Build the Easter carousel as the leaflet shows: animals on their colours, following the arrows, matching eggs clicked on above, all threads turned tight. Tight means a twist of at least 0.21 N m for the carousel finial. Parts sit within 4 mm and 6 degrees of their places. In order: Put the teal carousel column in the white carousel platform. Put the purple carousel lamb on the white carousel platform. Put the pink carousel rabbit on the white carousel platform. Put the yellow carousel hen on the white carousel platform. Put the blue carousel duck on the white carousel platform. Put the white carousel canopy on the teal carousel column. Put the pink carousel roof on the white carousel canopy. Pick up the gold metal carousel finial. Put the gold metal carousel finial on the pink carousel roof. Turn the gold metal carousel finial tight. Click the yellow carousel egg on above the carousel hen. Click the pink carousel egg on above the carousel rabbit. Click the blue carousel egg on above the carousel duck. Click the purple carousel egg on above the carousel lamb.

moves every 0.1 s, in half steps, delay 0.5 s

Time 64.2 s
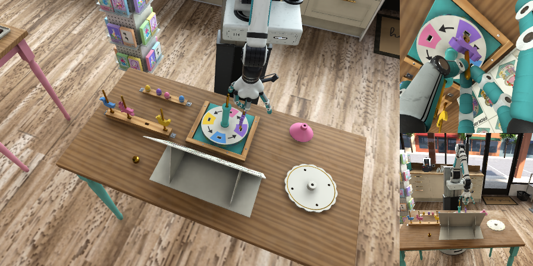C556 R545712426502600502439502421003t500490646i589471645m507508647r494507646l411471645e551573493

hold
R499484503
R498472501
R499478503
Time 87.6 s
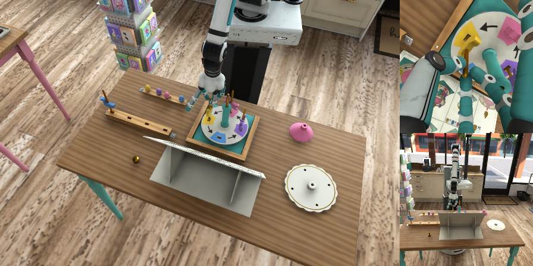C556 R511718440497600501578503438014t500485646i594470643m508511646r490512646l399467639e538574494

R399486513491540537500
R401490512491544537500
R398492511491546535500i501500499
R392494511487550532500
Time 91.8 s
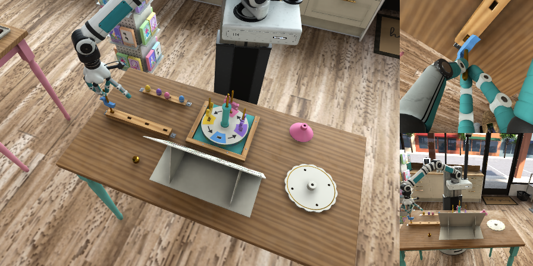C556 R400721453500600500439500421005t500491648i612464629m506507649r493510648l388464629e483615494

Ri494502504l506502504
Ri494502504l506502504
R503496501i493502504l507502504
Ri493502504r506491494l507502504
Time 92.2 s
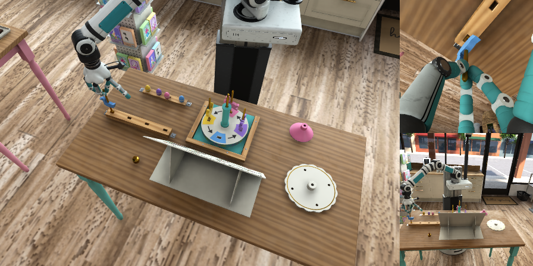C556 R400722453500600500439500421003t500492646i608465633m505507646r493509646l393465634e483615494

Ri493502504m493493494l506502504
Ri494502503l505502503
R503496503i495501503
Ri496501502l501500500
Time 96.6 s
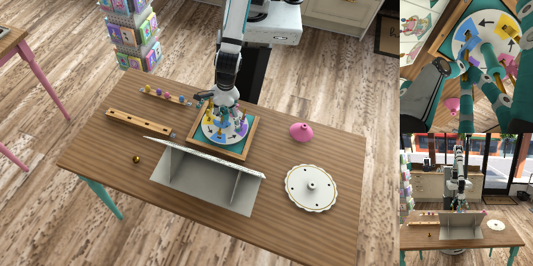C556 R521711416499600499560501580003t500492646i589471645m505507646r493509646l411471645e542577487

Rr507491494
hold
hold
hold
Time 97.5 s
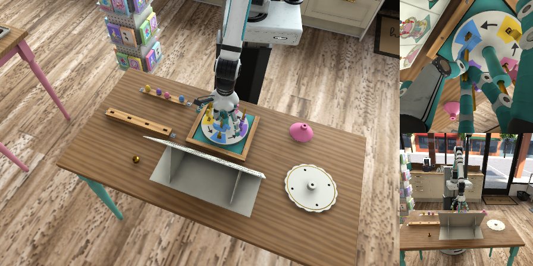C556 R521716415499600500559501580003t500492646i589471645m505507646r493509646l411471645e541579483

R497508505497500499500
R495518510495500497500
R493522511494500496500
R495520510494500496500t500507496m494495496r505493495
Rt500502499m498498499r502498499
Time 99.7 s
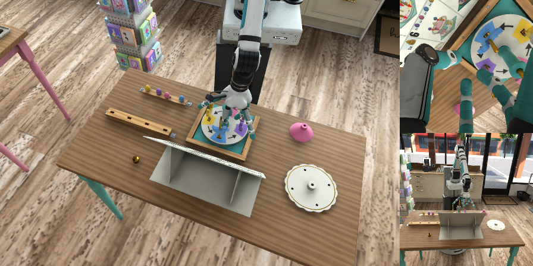C556 R530705404485598487556519580035t500474646i612464630m514520646r484521646l389464631e548576488

R585532444480494517500
R592538442484492510500
R597542442491492499500
R596540447503492489500
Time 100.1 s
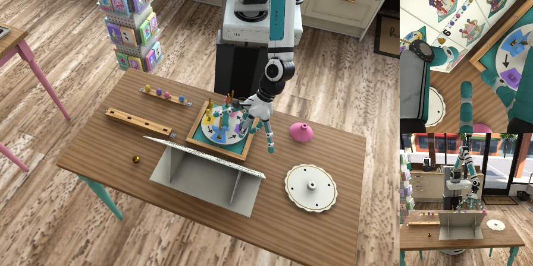C556 R542708392466590472548542577045t500470646i612463630m518525647r482525646l388463629e557579482

R587538456513492481500
R579534465518494477500
R570530470521496476500
R565528474523496475500
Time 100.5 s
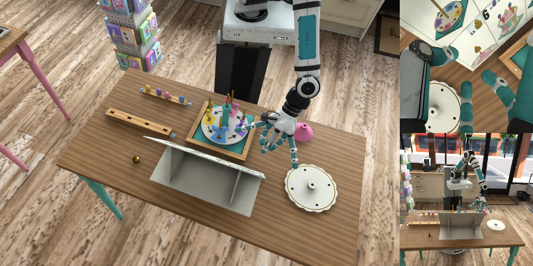C556 R562715379459582459539556573045t500470646i612463630m518525647r482525646l387463629e568587472

R568532477527496474500
R573536478531496473500
R578540480532496475500
R573542484528496478500
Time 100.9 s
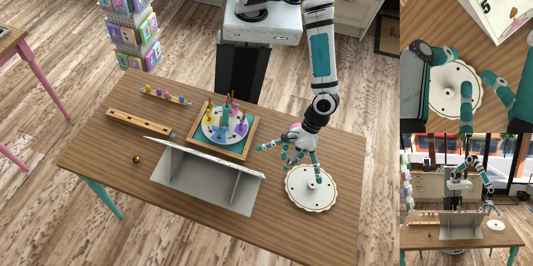C556 R581724369472590466543543579045t500470646i612463630m518525647r482525646l387463629e575598464

R560542490521496482500
R541536497513498489500
R522520501506500494500
R505506503
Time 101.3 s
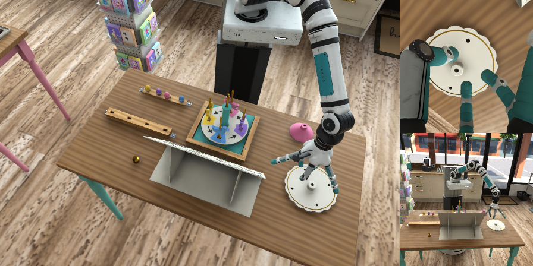C556 R597732364489598486546518587045t500470646i612463630m518525647r482525646l387463629e578611455

hold
hold
hold
hold
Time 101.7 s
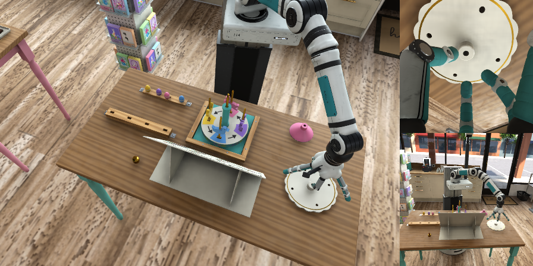C556 R609741362499600500546500589045t500470646i612463630m518525647r482525646l387463629e581629449

R497516503
R497538503
R497552503501500502500
R496552501t500501500m499498499
R499546503t500505500m497495500r502497500
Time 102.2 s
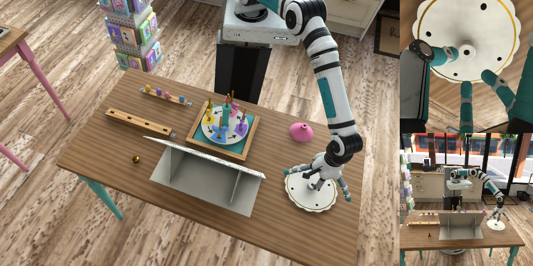C556 R610741362500600500546500589045t500470646i612463630m518525647r482525646l387463629e581630448

R499534503t500508500m495493500r504494500
R499516503t500510500m494492500r506491500
Rt500505500m497496500r504495500
Rt500501500m500499500r503496500
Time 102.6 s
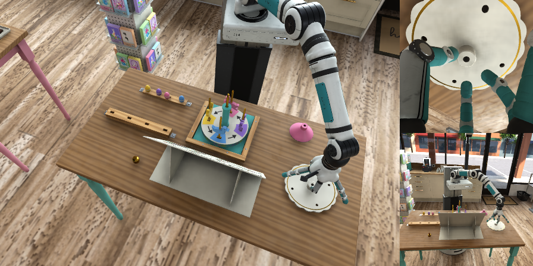C556 R609749362500600500546500589045t500470646i612463630m518525647r482525646l387463629e582635447

Rt500506497m496495497r503497498l501501501
Rt500516491i498501502m491488492r508489493l503501503
Rt500524485i495502505m486481487r512483488l505502504
Rt500526484i493503506m485480486r513481487l506502505
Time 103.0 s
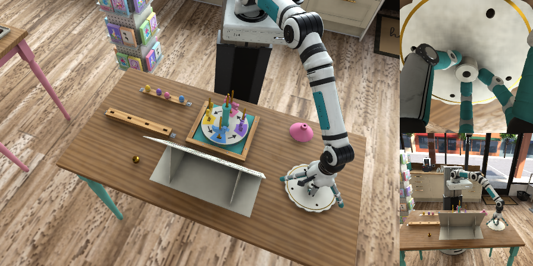C556 R609757362499600501546500589031t500477647i612463630m514519647r486520646l387463629e582642446

Ri493502506m487480486r513482487l506502505
Rt500524485i494502505r514483487l506502505
Ri494502505l506502504
Rm488480487l506502504
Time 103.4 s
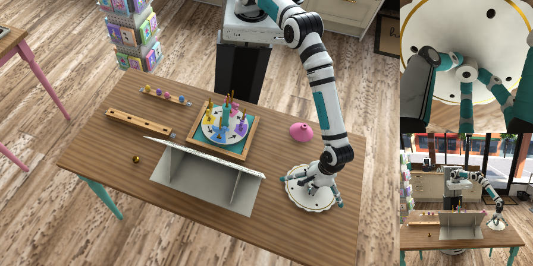C556 R609757362499600500546500589027t500479646i612464630m513517646r487517646l389464630e582641446

Rl506502504
Rl506502504
R497494503l506502504
Rl507502504
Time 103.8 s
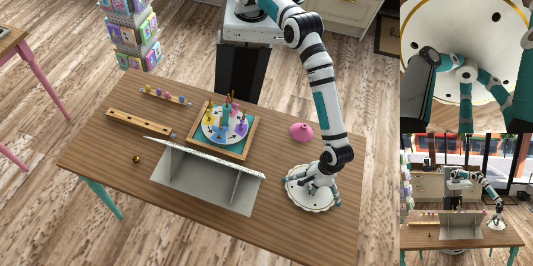C556 R609757362500600500546500589025t500480646i604466637m511517646r487517646l396466636e582641446

Rl507502503
hold
hold
R497472503
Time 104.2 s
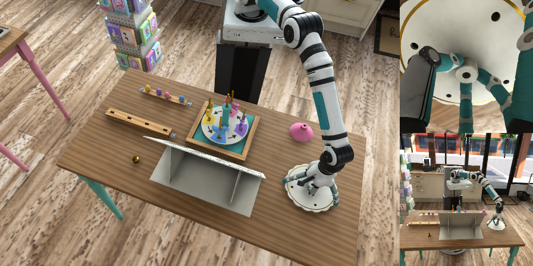C556 R609757362499600500546500589025t500480646i600468640m512517646r487517646l403469641e582641446

R494442506
R482414516499504498500
R467402532500506500500
R449396544500508500500
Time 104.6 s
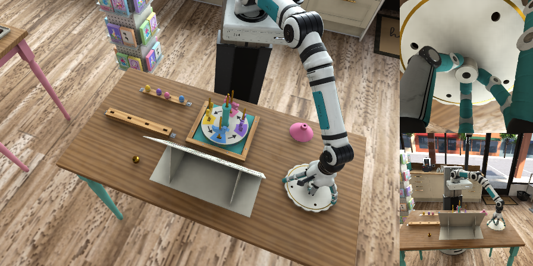C556 R609756362500600500546500589025t500480646i600468640m512517646r487517646l411471645e582641446

R436400555500512500500
R428408562500514500500m489479486r515483486
R425414565503514501500
R420420569503516501500
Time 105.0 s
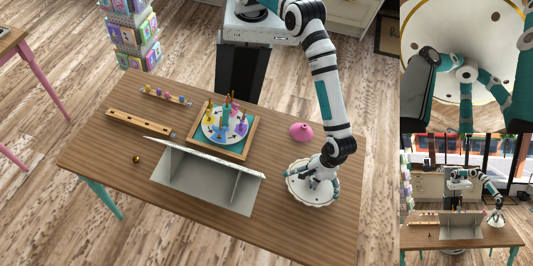C556 R607744365500600500547500588025t500480646i600468640m512517646r487517646l411471645e581631448

R416426570502518499500
R413432574502518499500
R412436576503518501500m487480486r513483487
R410440579503518501500
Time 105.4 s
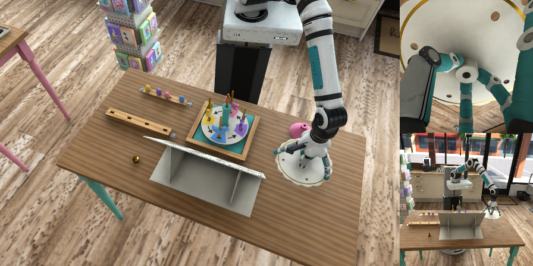C556 R593723376500600499555501584025t500480646i600468640m512517646r488517646l411471645e573606457

R408444579503518501500
R407450580501518502500
R407456580501516502500
R405462582502514499500
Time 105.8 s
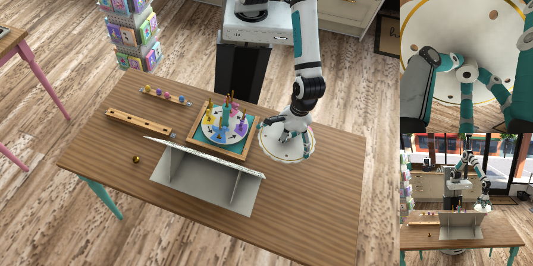C556 R576708391500600499565500576025t500480646i600468640m513517646r488517645l411471645e564587471

R403466583502514499500
R403476583503512501500
R408486579503510501500
R425502565
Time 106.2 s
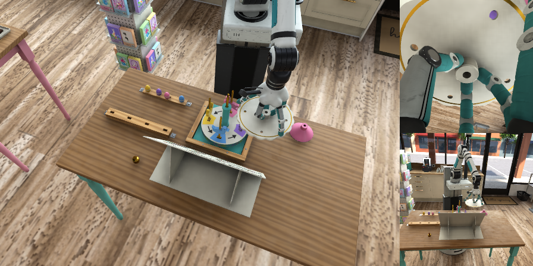C556 R557697408500600499574501567025t500480646i600468640m513517646r488517645l411471645e556575488

R446514546501504502500
R470512525
hold
hold
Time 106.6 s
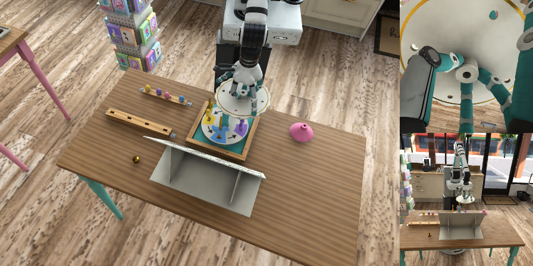C556 R537692425500600500580500560025t500480646i600468640m513517646r488517645l411471645e551569505

hold
hold
hold
R498500501
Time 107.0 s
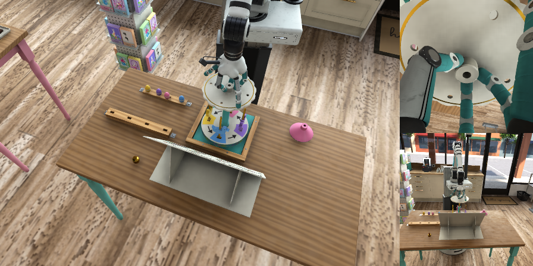C556 R527694434500600500582500558025t500480646i600468640m513517646r488517645l411471645e549568510

hold
hold
R499498503
hold
R499500503500498500500
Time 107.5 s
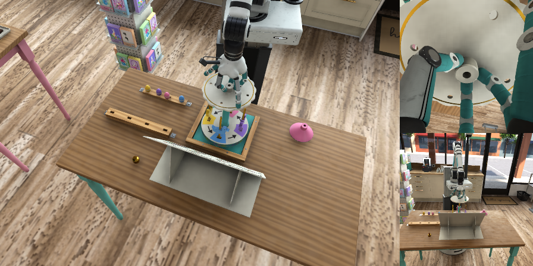C556 R528694433500600500582500558025t500480646i600468640m513517646r488517645l411471645e549568510

R499506503503494501500
R500512500503490503500
R500518500503492503500m486481486r513483488
R499526503501496502500
R499534503
R499540504
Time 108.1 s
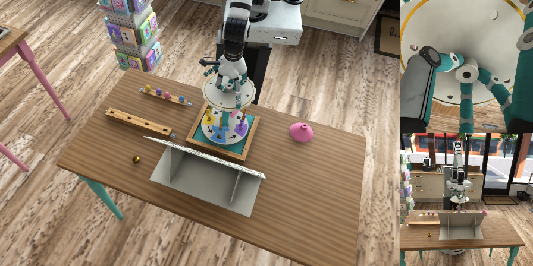C556 R528694433500600500581500558025t500480646i600468640m513517646r488517645l411471645e549568510

R499546504
R499546503
R499538503
R499530503
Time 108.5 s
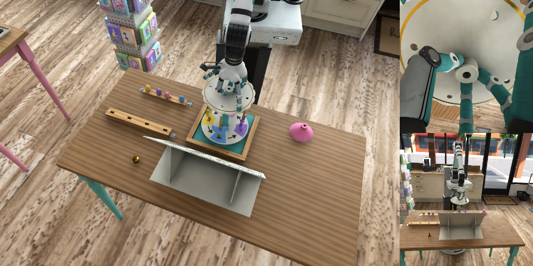C556 R528699433498600502578500562025t500480646i600468640m512517646r488517646l411471645e548569506

R499526503
R499524503
R499520503
R499516503
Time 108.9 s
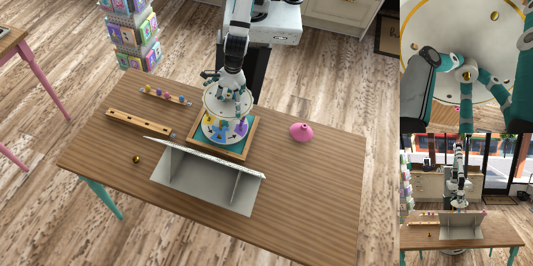C556 R528709433498600502578500562025t500480646i600468640m512517646r488517646l411471645e546571499

hold
hold
Rt500518490m490484490r511487491
Rt500506497m497494497r504495497
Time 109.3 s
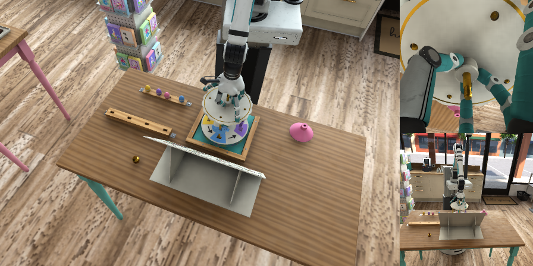C556 R528715433498600502578500562025t500480646i600468640m512517646r488517646l411471645e545573494

Rt500499500m500501500r500501500
hold
Rm500501500r500501500
R499496503t500500499r499500500
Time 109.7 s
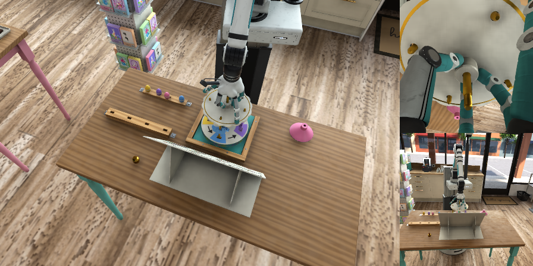C556 R528717433498600502578500562027t500479646i600468640m512517646r487517646l411471645e545574492

R501476502t500497500i502499499m502503500r498502500l497499499
R501454502t500493500i505498496m504505500r496505500l490497495
R501438502t500493500i508497493l487496493
R504432501t500498500m501501500r499501500l487496492
R525426498497496505500t500499500m501501500r499501500l488496492
R552430497494490513500i505499496l490497492
R580458499485484524500l493498494
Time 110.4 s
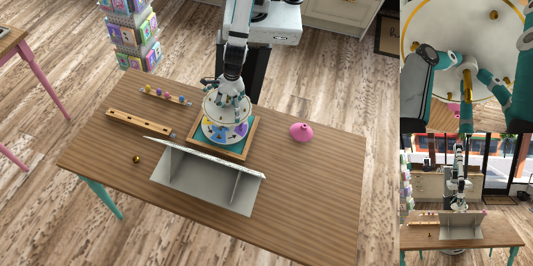C556 R528714433498600502578500562033t500476646i601467639m514520647r486520646l410470644e545573494

R597494499479480530500i505499496l496499496
R599516499476478529500l497499497
R590526497477478525500i504498497
R586534499478476522500i504498497
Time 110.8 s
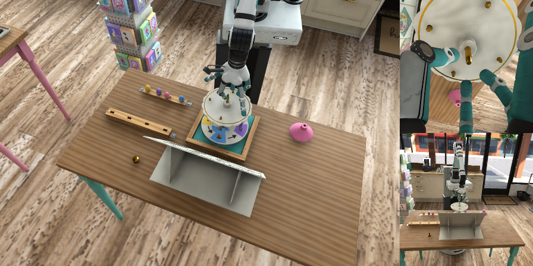C556 R531699432495600500577504564041t500471646i604466637m516523647r483523646l393465634e549569505

R587540500480474517500i504498496
R596546497485468511500i504499496
R604554497493464504500
R608560495504464494500i503499497
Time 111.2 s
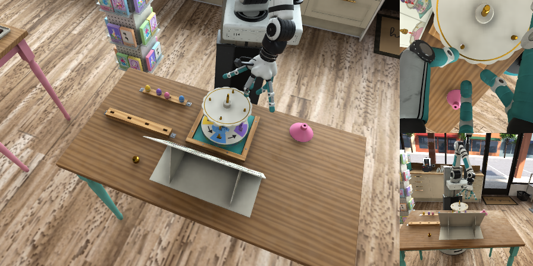C556 R551698431475595483563530572042t500471646i607466634m517524647r483523646l388464629e556567513

R602560495517466488500i503499498
R587550494524472484500
R570542494526478483500
R557538494527482485500
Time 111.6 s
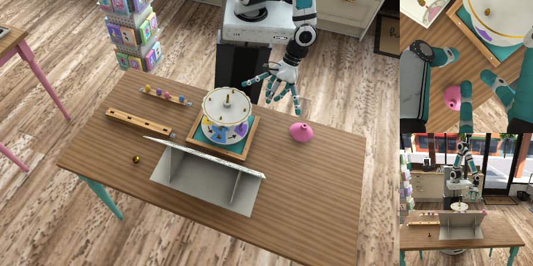C556 R571708430469588465542546579042t500471646i610464632m517524647r483523646l387463629e564569507

R552536493527486485500
R554540492528488484500
R557546494529488486500
R551550495523490488500
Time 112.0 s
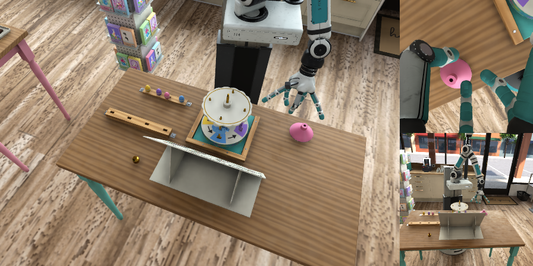C556 R593720429483594471525532591042t500471646i612464630m517524647r483523646l387463629e574574496

R541546497516492490500
R521528499
hold
hold
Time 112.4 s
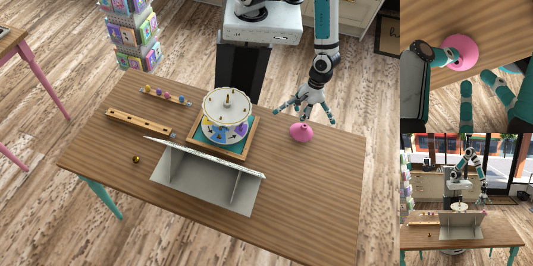C556 R606729428495599490517511598042t500471646i612464629m517524647r483523646l387463629e580581486

hold
R497526503
R497554503502502499500m499498500r501500501
R497560503t500504501m497496500r503497501
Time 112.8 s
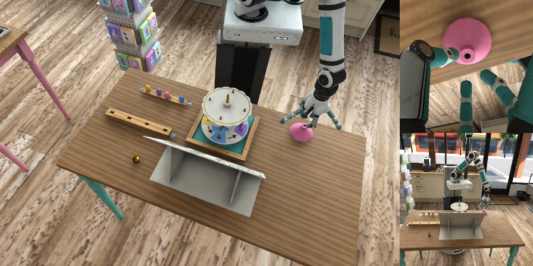C556 R613737428500600500512500599042t500471646i612464629m517524647r483523646l387463629e585589477

R499546503t500508500m495493500r505494500
R497524505t500510500m494492500r506491500
R497506503t500505500m497495500r503495500
Rt500504500m497496499r503495499
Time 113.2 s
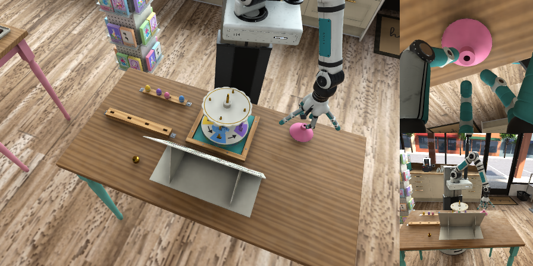C556 R613741428500600500513500599042t500471646i612464629m517524647r483523646l387463629e585591475

Rt500504498i500500501m497496498r503497498l501500501
Rt500512493i496501504m493491494r507491494l503501503
Rt500519488i494502505m490486490r511486490l505502505
Rt500519488i492502507m489485489r511485489l506502505
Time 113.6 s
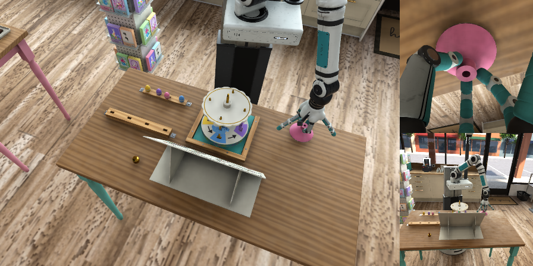C556 R613750428500600501513499599026t500479647i612464629m512517647r488517647l387463629e588597470

Rt500519488i493502505m489484489l506502505
Rt500519489i496501503l506502505
Ri497501502m490484490l506502505
R499494503i495502504l506502504
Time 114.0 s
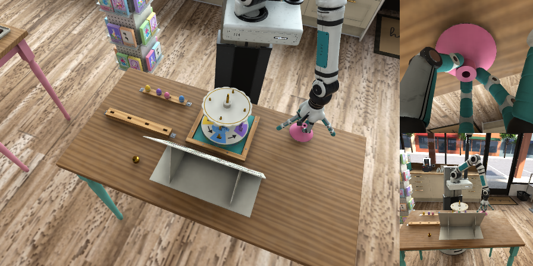C556 R613750428500600501513499599022t500481646i611464631m511516646r489516646l389464630e588597470

R499474503l506502504
R494448502i497501502l506502504
R482422502500506500500i501500499l507502504
R465404503500512500500
